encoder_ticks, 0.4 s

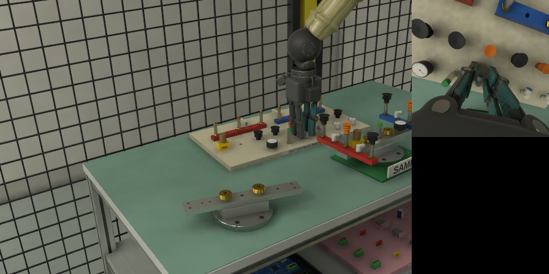R joints 124 20 23 98 -51 -41 70, 774 -200 38, 0 0 -100, -51 -86 0, 24. Torso joints 641. Base. Camera 298 936 570, 53 -75 -41, -83 -55 -7
3459,2278,2312,3166,1473,1582,2846,24,641,0,0,2048

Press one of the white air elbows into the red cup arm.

3456,2277,2309,3166,1471,1587,2847,24,641,0,0,2048
